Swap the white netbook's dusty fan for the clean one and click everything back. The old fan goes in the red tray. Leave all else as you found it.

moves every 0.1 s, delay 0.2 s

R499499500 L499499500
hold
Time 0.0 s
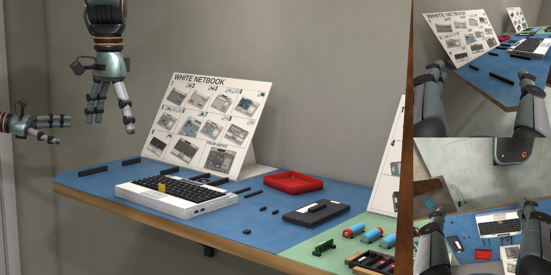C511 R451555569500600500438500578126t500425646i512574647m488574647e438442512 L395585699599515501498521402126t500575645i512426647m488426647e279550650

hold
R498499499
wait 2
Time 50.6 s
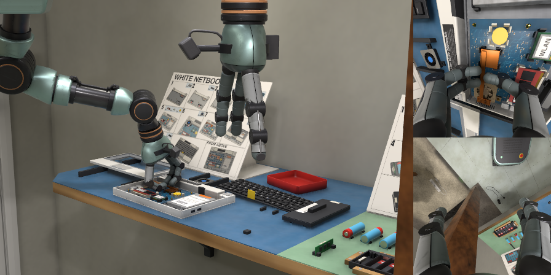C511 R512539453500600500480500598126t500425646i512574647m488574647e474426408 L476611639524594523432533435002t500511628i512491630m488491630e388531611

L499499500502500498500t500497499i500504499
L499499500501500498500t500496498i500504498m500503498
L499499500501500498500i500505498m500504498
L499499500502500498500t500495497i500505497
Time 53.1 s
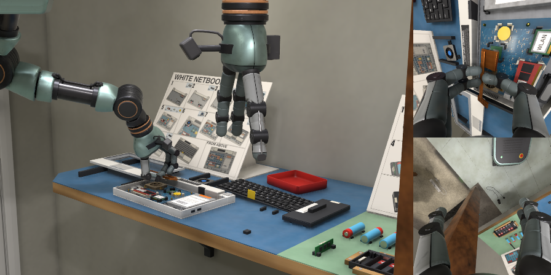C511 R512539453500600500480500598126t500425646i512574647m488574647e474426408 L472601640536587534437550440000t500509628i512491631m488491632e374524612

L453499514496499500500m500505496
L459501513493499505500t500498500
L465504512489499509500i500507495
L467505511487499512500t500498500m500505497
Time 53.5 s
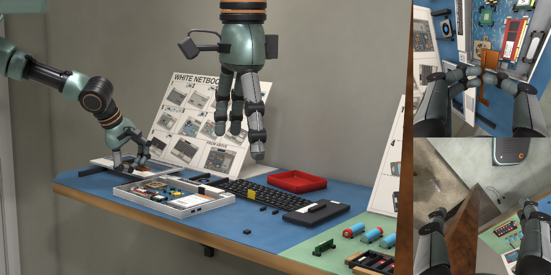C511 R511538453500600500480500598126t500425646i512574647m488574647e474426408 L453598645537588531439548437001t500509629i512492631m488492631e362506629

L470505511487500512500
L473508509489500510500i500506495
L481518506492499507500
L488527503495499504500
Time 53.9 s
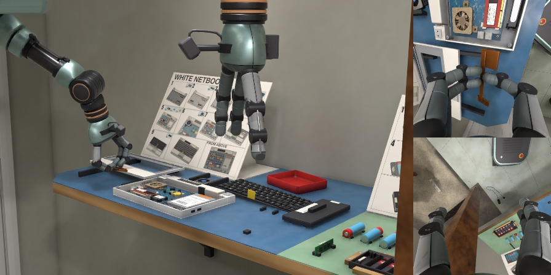C511 R512538453500600500480500598126t500425646i512574647m488574647e474426408 L439601650522596514434526430001t500509629i512492631m488492631e366493644

L494526501498500502500
L498520499
L499511499
hold
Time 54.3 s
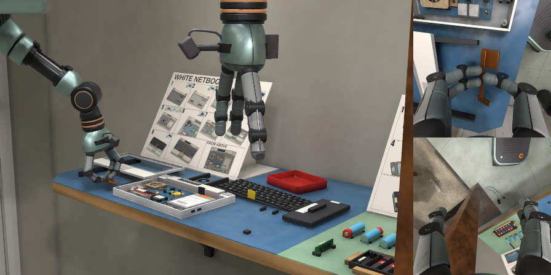C511 R511538453500600500480500598126t500425646i512574647m488574647e474426408 L435613651517598508433517428001t500509629i512492631m488492631e366503636

hold
L500501501
L499500501
Lm500503498
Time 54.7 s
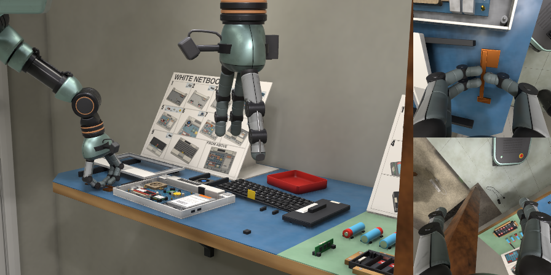C511 R511538453500600500480500598126t500425646i512574647m488574647e474426408 L434613650517598508433517428002t500511630i512492630m488492630e366504635

hold
hold
L499499500
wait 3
Lt500496498i500505497m500503499
Lt500498499i500502498m500501499
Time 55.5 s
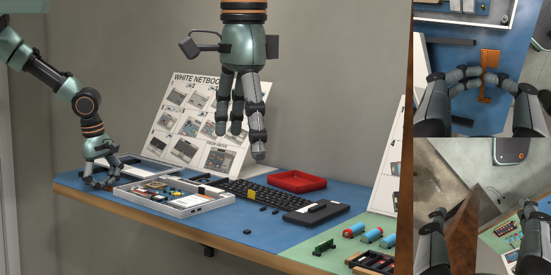C511 R511538453500600500480500598126t500425646i512574647m488574647e474426408 L434613651517598508433517428002t500511630i512492630m488492631e365504635

Lt500501500i500499500m500499500
Lt500502500i500498500m500498500
Lt500504500i500497500m500497500
L499500500t500505500i500496500m500496500
Lt500503500i500496500m500495500
Li500497500
Li500498500
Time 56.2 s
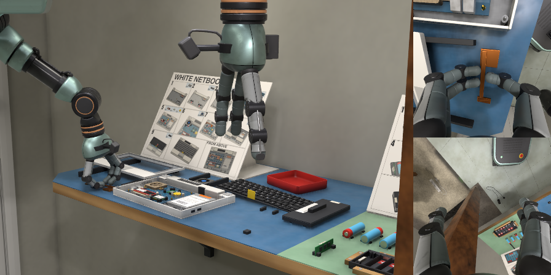C511 R511538453500600500480500598126t500425646i512574647m488574647e474426408 L434614651517598508433517428010t500515630i512489630m488488631e365504635

hold
hold
L500491500i500499500
L500479500
L503471500
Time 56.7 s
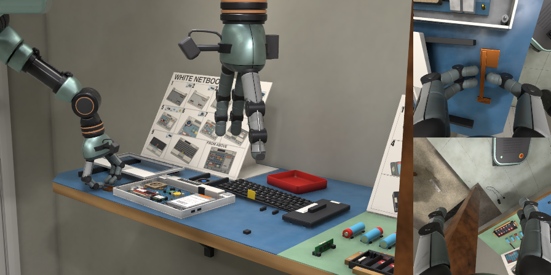C511 R511538453500600500480500598126t500425646i512574647m488574647e474426408 L434613651517598508433518428013t500516630i512486630m488485631e365503636

L507468499499501501500
L515473496498501503500
L525480494498501504500
L531488495498501504500
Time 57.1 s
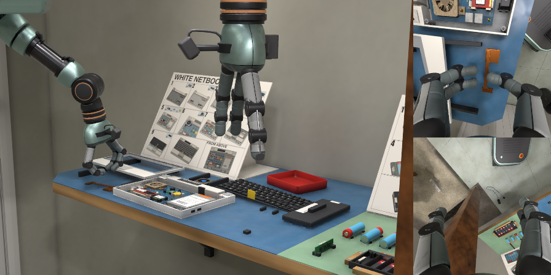C511 R511538453500600500480500598126t500425646i512574647m488574647e474426408 L437601650515599508432516428014t500516630i512485630m488485631e369490648

L533493494498501505500
L525496494498501504500
L510498497
hold
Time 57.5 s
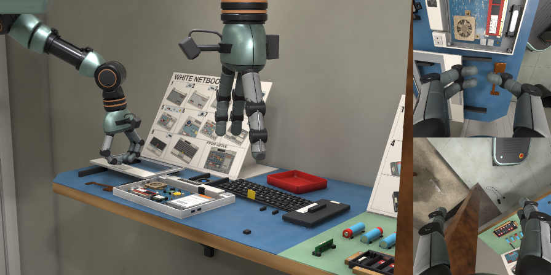C511 R511538453500600500480500598126t500425646i512574647m488574647e474426408 L451596648509600504431509429014t500516630i512485630m488485631e375503643

hold
Li500500501m500500501
Lt500508507i500492507m500492507
Lt500527516i500473516m500473516
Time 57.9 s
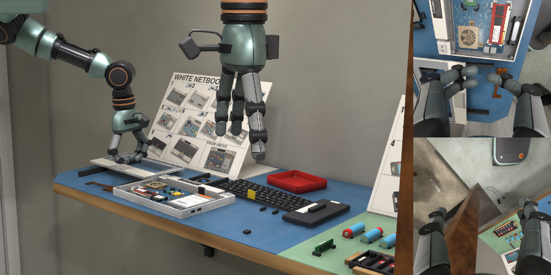C511 R511538453500600500480500598126t500425646i512574647m488574647e474426408 L452596648508600504430508429014t500516630i512485630m488485631e375503643

Lt500547516i500456516m500456516
Lt500547509i500451509m500451509
Lt500532501m500466501
Lt500518497i500481497m500481497
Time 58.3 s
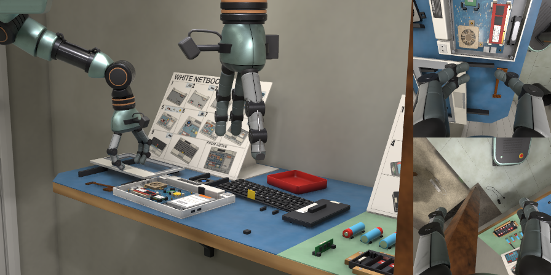C511 R511538453500600500480500598126t500425646i512574647m488574647e474426408 L452596648508600504430508429079t500549648i512453648m488453648e375503643

Li500493498m500493498
hold
hold
L494499494t500494500i500505500m500505500
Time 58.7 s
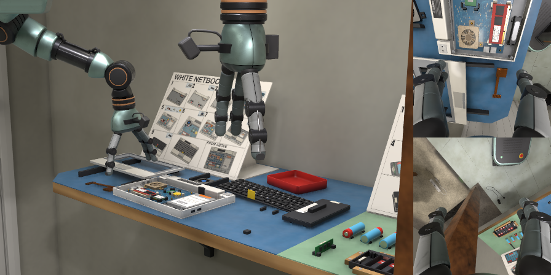C511 R511538453500600500480500598126t500425646i512574647m488574647e474426408 L452596648508600504430508429126t500574646i512427647m488427647e375503643

L488499488t500487500i500512500m500512500
L480499480t500488500i500512500m500512500
L474499475t500490500i500511500m500511500
L473499474t500493500i500511500m500511500
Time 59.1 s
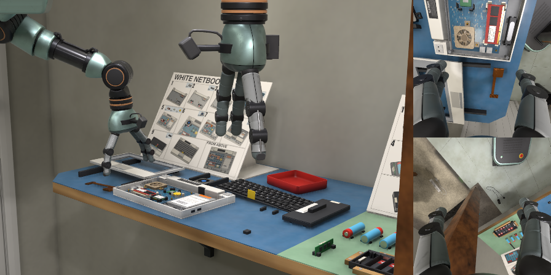C511 R512538453500600500480500598126t500425646i512574647m488574647e474426408 L449596644508600504430509429114t500566646i512435647m488435647e372501643

L476499476t500495500i500511500m500511500
L485499485t500495500i500511500m500511500
Lt500494500i500511500m500511500
Lt500493500i500512500m500511500
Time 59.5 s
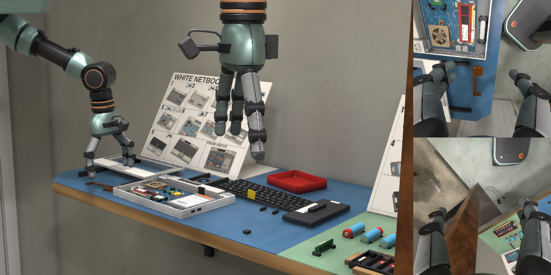C511 R511538453500600500480500598126t500425646i512574647m488574647e474426408 L438596633508600504430509429093t500557646i512448647m488448647e365498640

Lt500492500i500512500m500511500
Lt500491500i500512500m500511500
Lt500491500i500512500m500512500
Lt500491500i500505500m500505500 B505504500
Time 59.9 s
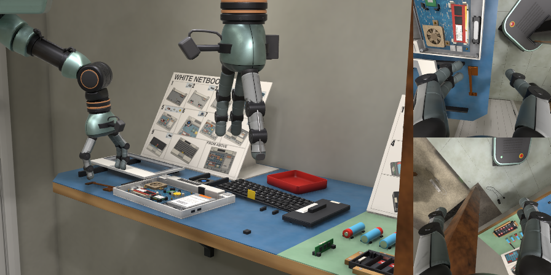C511 R512538453500600500480500598126t500425646i512574647m488574647e474426408 L438596633508600504430508429072t500549646i512461647m488460647e365498640

Lt500491500i500505500m500506500 B515511500
Lt500489500 B527519499
Lt500499499m500503499 B537526499
Lt500496499i500505499m500506499 B543531499
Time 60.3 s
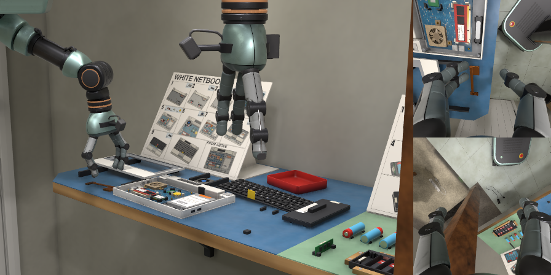C511 R513538455500600501480499598126t500425646i512574647m488574647e479426414 L440595636509600504430509429052t500538646i512469647m488469647e370498646

Li500501500m500501500 B548535499
Lt500494499i500503499m500502499 B549536499
Lt500498500i500498500m500498500 B546533499
Li500499500m500499500 B541529499
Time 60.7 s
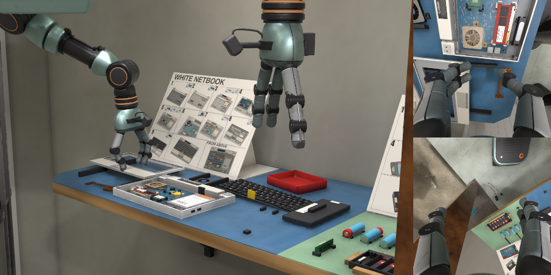C511 R531538475500600500480500598126t500425646i512574647m488574647e496426432 L459596655508600504430508429044t500534645i512473647m488473646e388498664

Lt500497500i500502500m500502500 B533524499
Lt500500501i500499500m500500501 B522517499
Lt500496500i500502500m500502500 B511509500
Lt500499500i500498500m500498500
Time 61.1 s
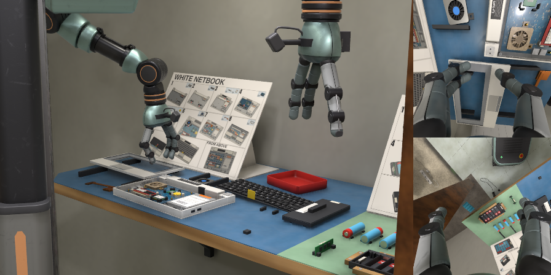C511 R545539490499600500480500598126t500425646i512574647m488574647e507426445 L473597670508600503430508429041t500531645i512473646m488473646e400497678

Lt500499500
hold
hold
hold
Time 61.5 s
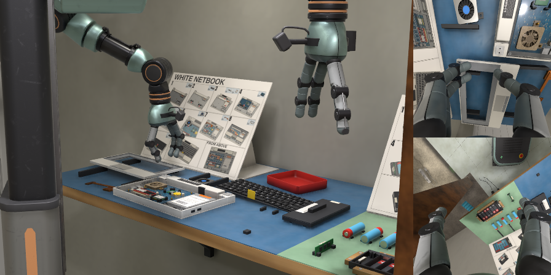C511 R545538491500600500480500598126t500425646i512574647m488574647e508426445 L473596671508600504430509429041t500529645i512472646m488472646e401497679

hold
hold
hold
hold
